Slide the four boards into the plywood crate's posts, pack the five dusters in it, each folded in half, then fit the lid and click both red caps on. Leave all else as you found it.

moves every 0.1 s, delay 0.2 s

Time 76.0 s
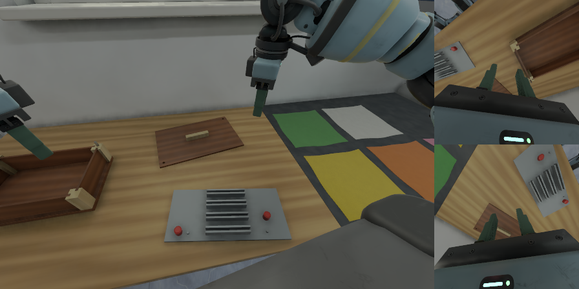C545 R528557340500600500463500407041e595523312 L414557303500600500415500553041e375509235 E482545

B488459495
B488460494
B488460494
B488460494
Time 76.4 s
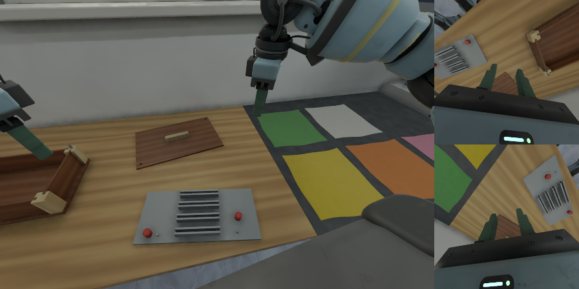C545 R528557341500600500463500407041e594523312 L414557303500600500415500553041e375509235 E482545

B488460494
B488460494
B489460495
B489461495
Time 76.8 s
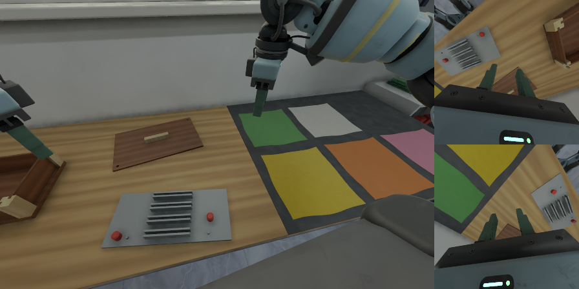C545 R528557341500600500463500407041e595523312 L414557303500600500415500553041e375509235 E482545

B488461495
B488462494
B489462494
B489463495
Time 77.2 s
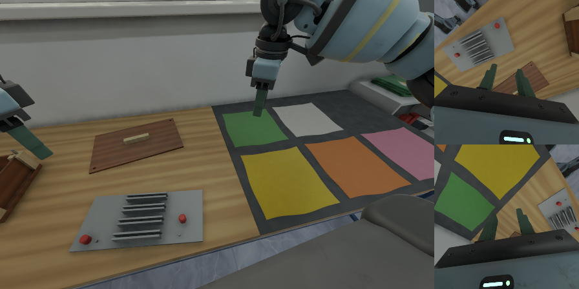C545 R528558340500600500463500407041e595523311 L414557303500600500415500553041e375509235 E482545

B490464495
B490465495
B490465495
B490466495
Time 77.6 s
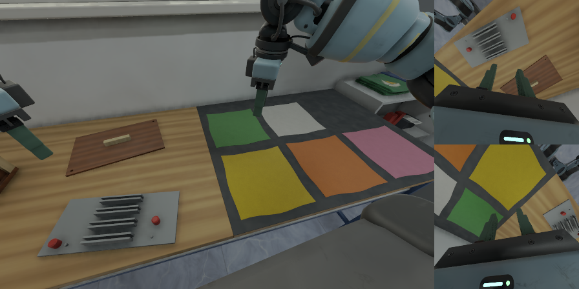C545 R528557341500600500463500407041e595523312 L414557303500600500415500553041e376509235 E482545

B490467495
B490468496
B491469496
B491471496
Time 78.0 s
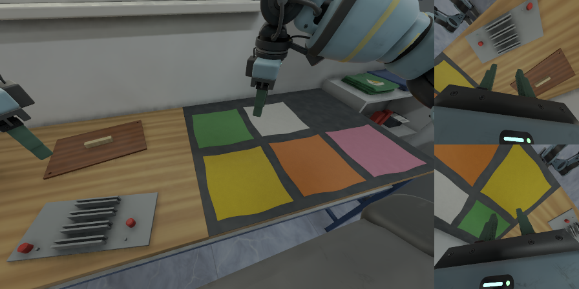C545 R528557341500600500463500407041e595523312 L414557303500600500415500553041e376509235 E482545

B492471496
B492472496
B492473496
B492475496
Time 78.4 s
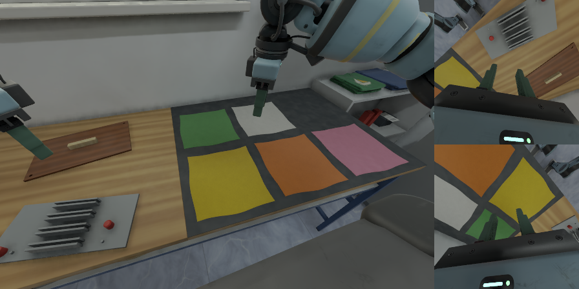C545 R528557341500600500463500407041e596523312 L414557303500600500415500553041e376509235 E482545

B493476497
B494477497
B494479497
B494480497
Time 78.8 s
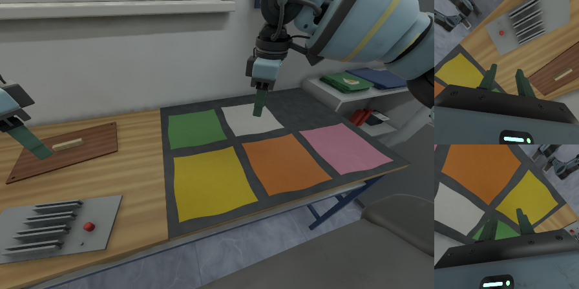C545 R528557341500600500463500407041e596523312 L414557303500600500415500553041e376509236 E482545

B494481497
B495483498
B495485498
B496486498
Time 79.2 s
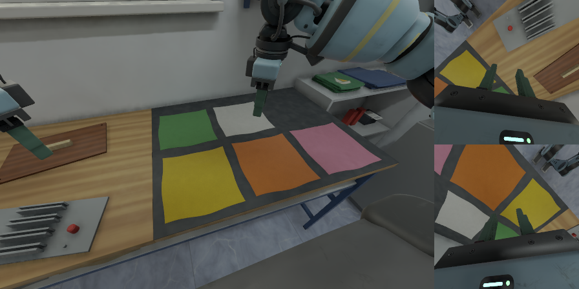C545 R528557341500600500463500407041e596523312 L414557303500600500415500553041e377509235 E482545

B496487498
B497488498
B497490498
B498492499
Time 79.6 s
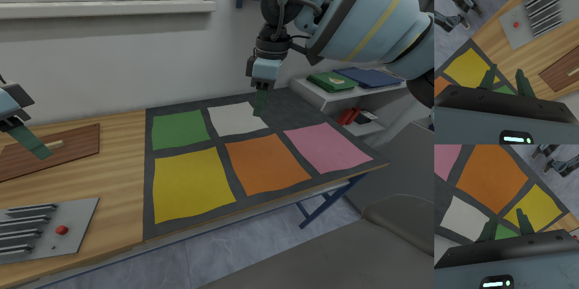C545 R528557340500600500463500407041e596523311 L414557303500600500415500553041e377509235 E482545

B498493500
B498494500
B499496499
hold
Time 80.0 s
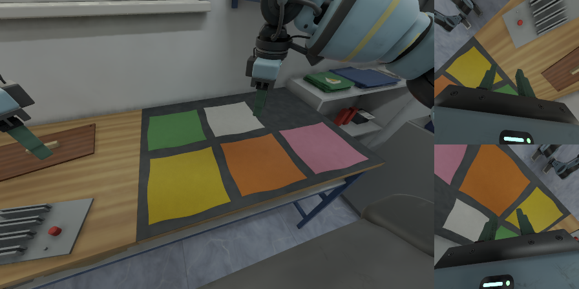C545 R528557340500600500463500407041e597523311 L414557303500600500415500553041e378509236 E482545

hold
hold
hold
hold
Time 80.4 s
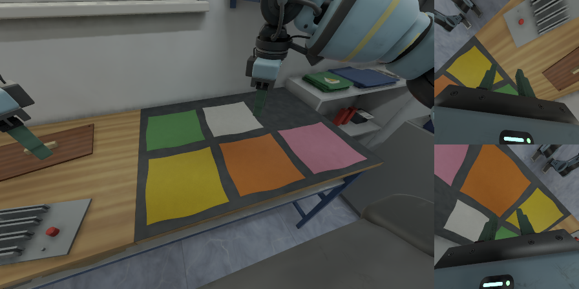C545 R528557340500600500463500407041e597523311 L414557303500600500415500553041e378509235 E482545

hold
hold
R498502500500504500500 L502502501500496500500
R496505499500508500500 L505505502500492500500
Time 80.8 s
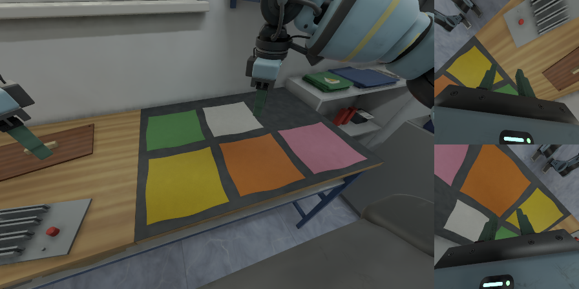C545 R528557341500600500463500407041e597523311 L414557303500600500415500553041e378509236 E482545

R494507499500511500500 L507507504500489500500
R492508499500514500500 L508509505500486500500
R491510498500517500500 L510510505500484500500
R491511498500517500500 L510510505500483500500
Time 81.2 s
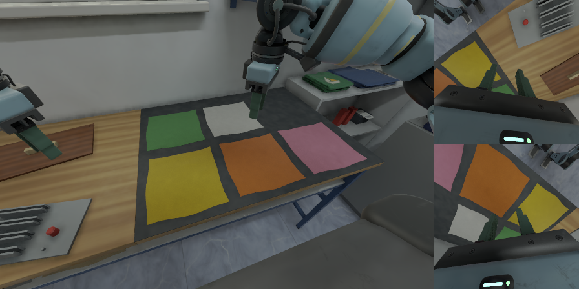C545 R526560340500600500451500413041e596523312 L417560305500600500409500541041e378510237 E482545

R492510498500517500500 L511510506501483500500
R492510498500517500500 L510510506500483501500
R491510498500517500500 L510511505500483501500
R491510499500517500500 L510510505500483500500e506498507
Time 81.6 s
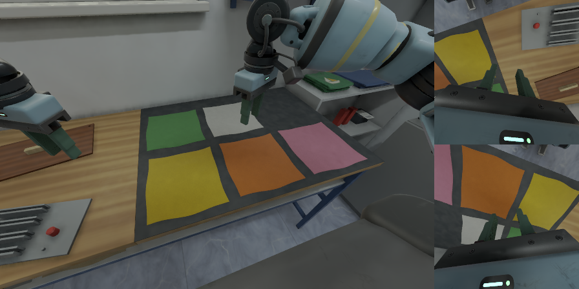C545 R523564339500600500430500429041e594524313 L421564307500600500401500516041e380510240 E482545

R491510499500517499500 L510510505500483500500e507496507
R491510498500517500500 L511510506501483500500
R491510498500518500500 L511510506501484500500
R491511498500518500500 L510511505500484500500
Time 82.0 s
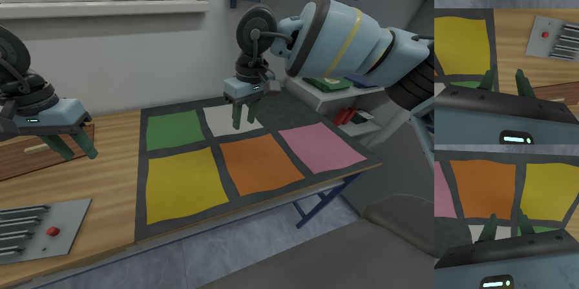C545 R519569339500600500414500450041e591525314 L426569309500600500401500490041e384509244 E482545

R491510499500517500500 L510510505500483500500
R491510499500517500500e492499502 L510510505500483500500
R491510498500517500500 L510510506501483500500
R491510498500517500500 L510511506500483500500
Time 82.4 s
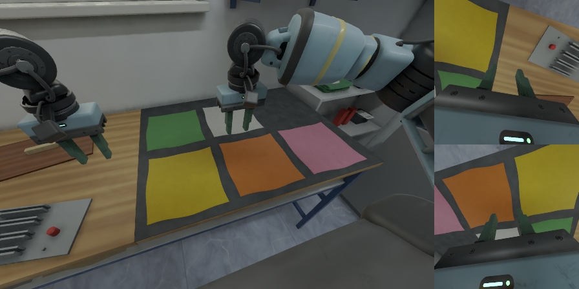C545 R515573338500600500403500474041e589526316 L430574312500600500406500465041e386509248 E482545

R492510498500517500500 L510510505500483500500
R491510498500517500500 L510510505500483500500e510497508
R491510498500517500500 L510511505501483500500
R492511498500518500500 L509511504501483501500
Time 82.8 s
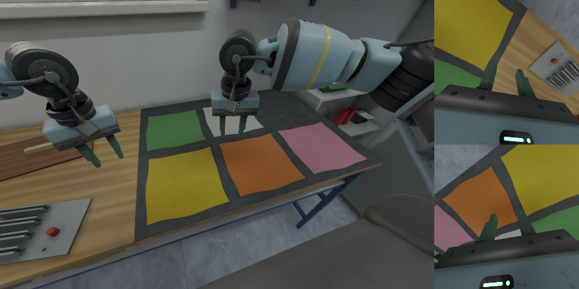C545 R511578337500600500400500500041e586527316 L435578314500600500419500442041e390509252 E482545

R492512498500518500500 L509511503500483500500
R492512498500517499500 L508511503500483500500
R492511498500517499500 L507512503500483500500
R492512497500517500500 L507512502500483500500
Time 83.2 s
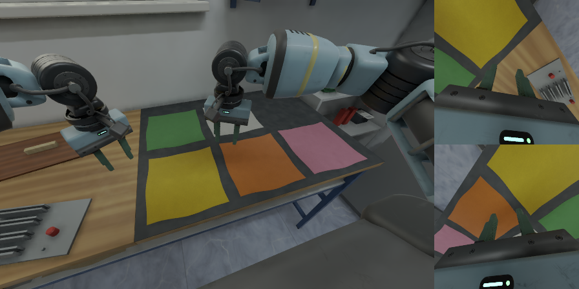C545 R507583336500600500404500527041e582528317 L439583315500600500436500423041e393509255 E482545

R493512497500517500500e495501501 L508512502500483500500
R493512498500518500500e494500501 L508512502500483500500
R492512499501518500500 L508511503501483500500
R493513498500517500500 L507512502500483500500
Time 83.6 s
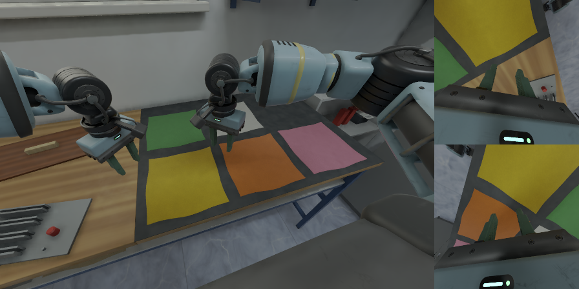C545 R504588335500600500414501551041e579530319 L442589317500600500459500409041e396510258 E482545

R492511497500517500500 L507511502500483500500
R492512497500517500500 L507512502500483500500
R492512498500517500500 L507511503501483500500
R493512498500517500500 L508512503500483500500
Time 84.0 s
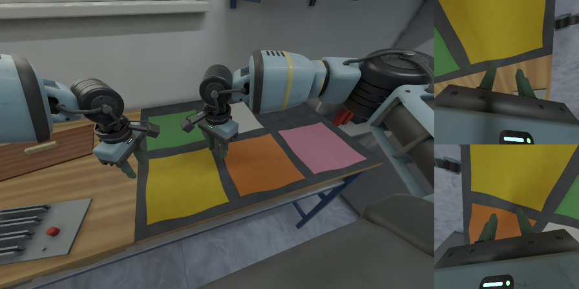C545 R500593334500600500431500572041e576531319 L445594317500600500484500401041e400511261 E482545

R493511498500517500500 L508512502500483500500
R493512498500517500500 L508512502500483500500
R493511497500515500500 L506510502500485500500
R494509498500513500500 L505509502500487500500
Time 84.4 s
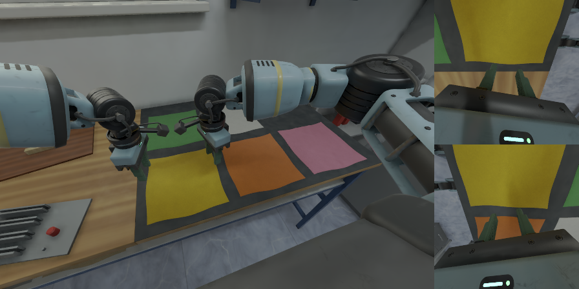C545 R497599333500600500452500588041e573533320 L449599318500600500510500401041e403512264 E482545

R495506499501510500500 L504506502501491500500e507498503
R497505499501507500500 L503504501501494500500
R499502499500504500500 L502502500500497501500
hold
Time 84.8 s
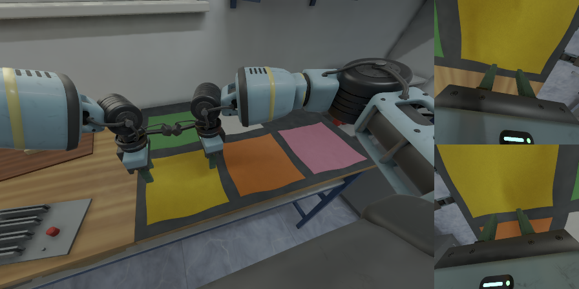C545 R494602332500600500469500595041e570535320 L451602319500600500527500404041e406512266 E482545

L500500500500500500500
hold
R500502500 L500502500
R499510501 L499510501
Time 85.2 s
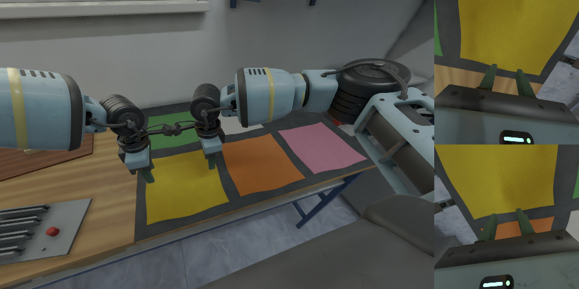C545 R494602332500600500471500596041e570535320 L451603319500600500529500404041e407512266 E482545

R498520502 L498519502
R497524502 L498524502
R498523502500499500500e494510501 L498524501
R498520502e496506500 L498520501500499499500
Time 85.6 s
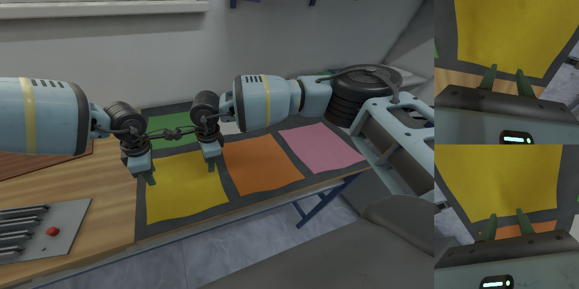C545 R494608333500600500471500596041e569538321 L451608320500600500529500404041e407514268 E482545

R499515501e497505500 L499514501
R499508500e499503500 L500508500
Re501503500
L500500500
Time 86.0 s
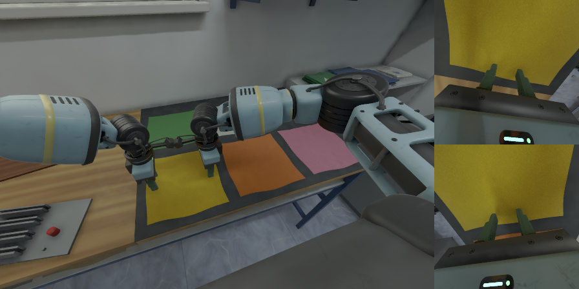C545 R493616334500600500470500595041e567541321 L450616320501600500530500405041e408520270 E482545

hold
hold
R500501501
L500501500
R500502500 L500502500
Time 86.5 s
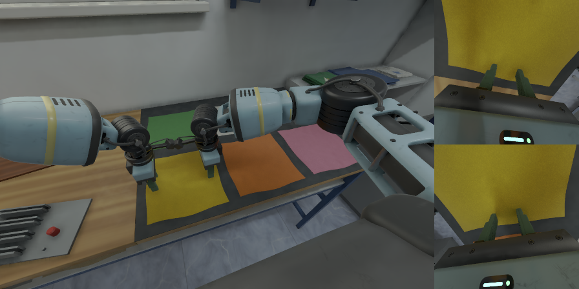C545 R493617334500600500470500595041e567542321 L450617320501600500530500405041e408520270 E482545

L500502500
R500502500 L500502500
R500502500 L500502500
R500502500 L500502500
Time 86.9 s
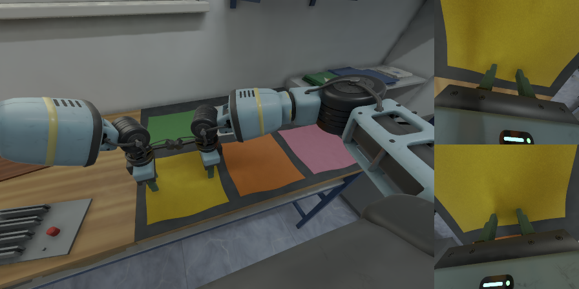C545 R493617334500600500470500595041e567542321 L450617320501600500530500405041e408520270 E482545

R500502500
R500502500 L500502500
R500502500
hold
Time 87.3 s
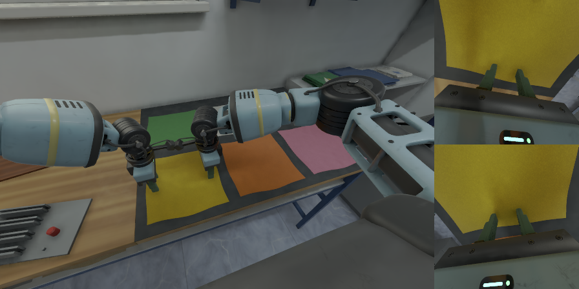C545 R493618334500600500470500595041e567543321 L450618320501600500530500405041e408521270 E482545

L500500500
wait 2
R500501500
L500501500
R500502500 L500502500
R500502500 L500502500
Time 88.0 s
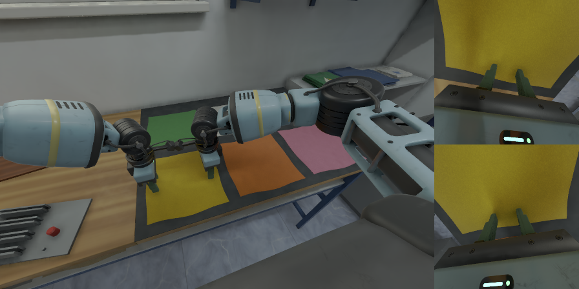C545 R493619334500600500470500595041e566543321 L450618320501600500530500405041e408521270 E482545

R500502500 L500502500
R500502500
R500502500 L500502500
R500502500500500500497
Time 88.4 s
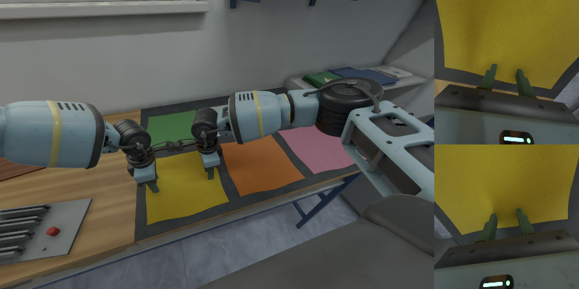C545 R493619334500600500470500595041e566544321 L450619320501600500530500405041e408522271 E482545

R500503500 L500502500
L500502501
R500502499
L500502500500500500497
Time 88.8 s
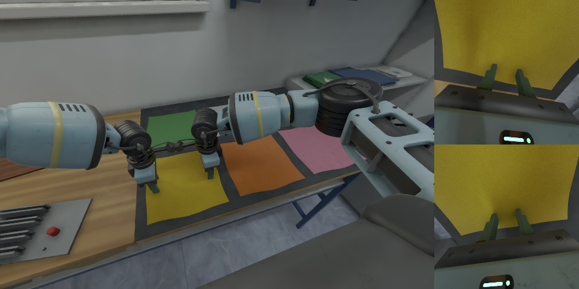C545 R493620334500600500470500595038e566544321 L450620320501600500530500405041e408522271 E482545

hold
hold
hold
hold
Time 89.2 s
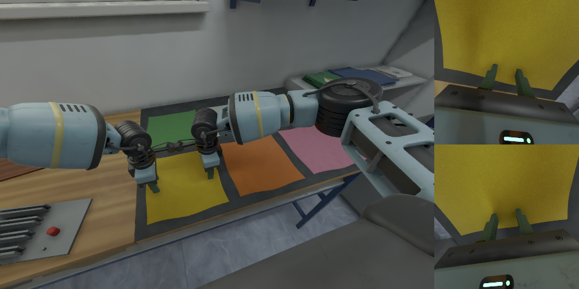C545 R493620334500600500470500595038e566544321 L450620320501600500530500405039e408522271 E482545

R500502499499500500490 L500502500500500500490
R500502499499500500490 L500502500500500500490
R500502499500500500490 L500502500500501500490
R501502499500500500490 L499501500500501500490
R501502499499500500490 L499501500499500500490
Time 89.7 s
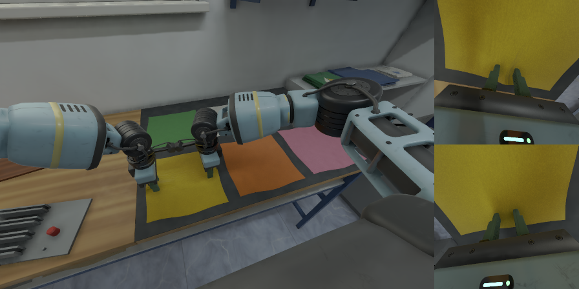C545 R493620334500600500470500596024e566544321 L450620320501600500530500405022e408522271 E482545

R501502500499500500490 L500502500499499500490
R500502500500500500493 L500502500500500500495
L500502500500500500495
R500502500500500499495 L500501499500500500500
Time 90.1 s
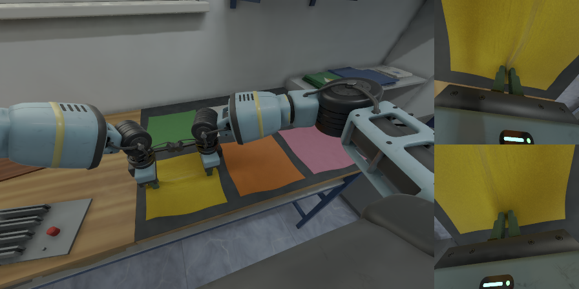C545 R493620334500600500470500596004e567544321 L450620320500600500530500405003e408522271 E482545

hold
R501502500499500500500 L499502500
hold
hold
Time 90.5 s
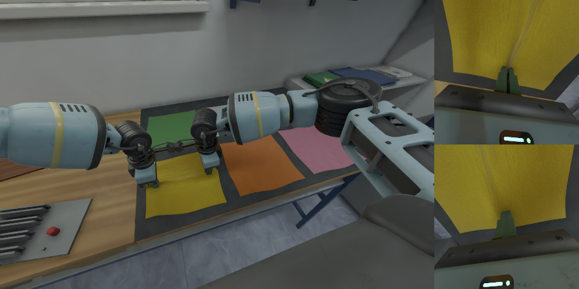C545 R493620334500600500470500596000e566544321 L450620320500600500530500404002e408522271 E482545

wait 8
L499501500
hold
L500502500
hold
hold
hold
hold
hold
L499501500
hold
L500502500
hold
hold
hold
R500503500
hold
R501502500
hold
hold
L499501500
hold
hold
L500502500
hold
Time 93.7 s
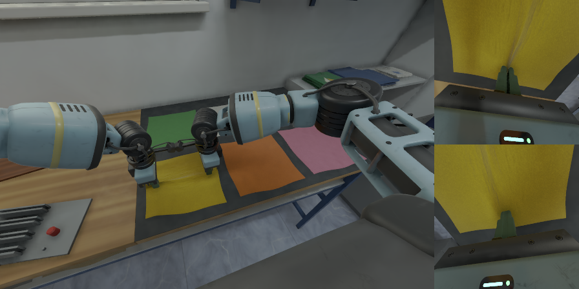C545 R493620334500600500470500596000e566544321 L450620320501600500530500404002e408522271 E482545

hold
hold
hold
hold
L500501500
hold
hold
L500502500
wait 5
R500500500
R500498500500500500514
R500496500
R500495500500500500540
R500496500500500500532
R500497500
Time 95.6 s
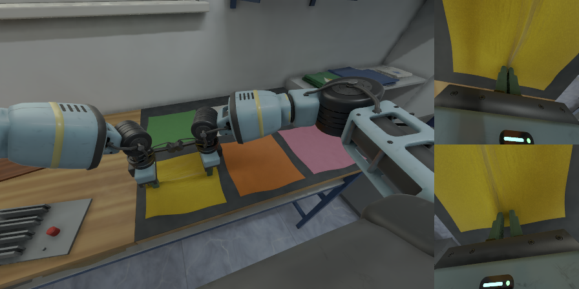C545 R493618334500600500470500596020e567543321 L450620320500600500530500404002e408522271 E482545

R500498501
hold
hold
R500500500
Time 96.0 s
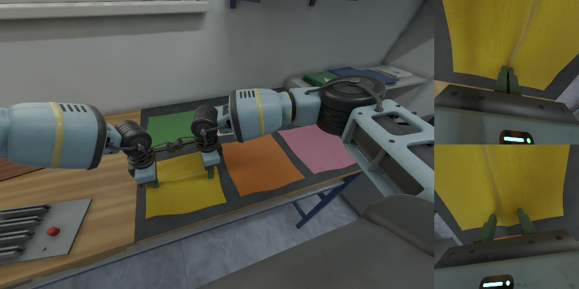C545 R493617334500600500470500596045e567543321 L450620320500600500530500404002e408522271 E482545

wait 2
R500502500
R500505500500501499500
R500505499
R500504499
hold
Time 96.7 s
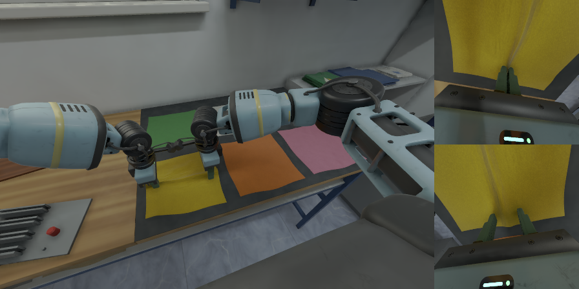C545 R493618334501600500471500596045e566543321 L450620320500600500530500404002e408522271 E482545

hold
hold
R500501501
R500502501
R500503500
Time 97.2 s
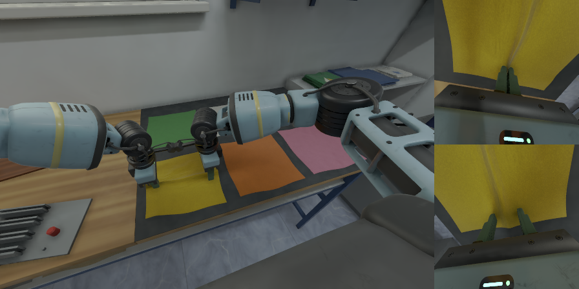C545 R493619333501600500471500596045e566544321 L450620320500600500530500404002e408522271 E482545

R500503500
R500504500
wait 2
R500503500
hold
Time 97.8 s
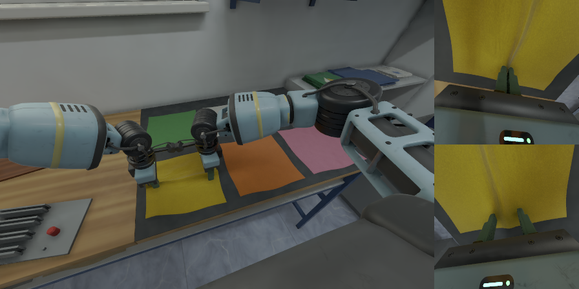C545 R493620334501600501471500596045e566544321 L450620320500600500530500404002e408522271 E482545

hold
R500503500499500500490
R500503500499500500490
R500503499500500500490
R500503498500500500490
R500503499499500500490
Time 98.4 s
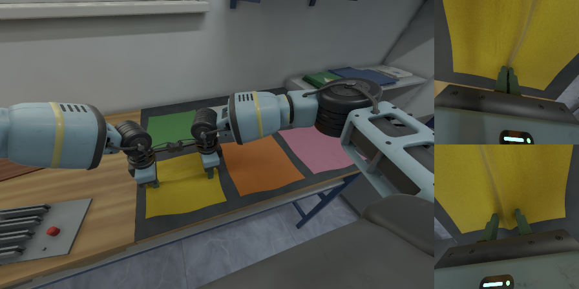C545 R493620334500600500471500596035e566544321 L450620320500600500530500404002e408522271 E482545

R500503500499500500490
R500503500499500500490
R501503499500500500492
R501503499500500500495
